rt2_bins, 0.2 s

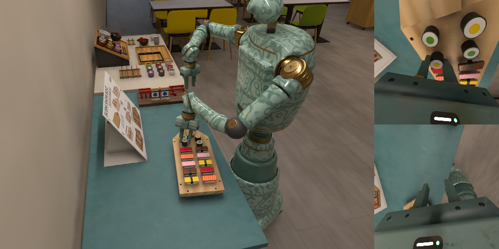R 331 -307 975, -1 -1 -100, -93 -38 2, 39. L 453 48 853, 19 25 -95, -79 61 0, 31. Base. Camera 734 1101 1713, -22 -79 -57, -97 26 1

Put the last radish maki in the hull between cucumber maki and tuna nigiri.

0 128 128 128 128 128 128 165 127 128 126 128 128 128 195 128 128 128
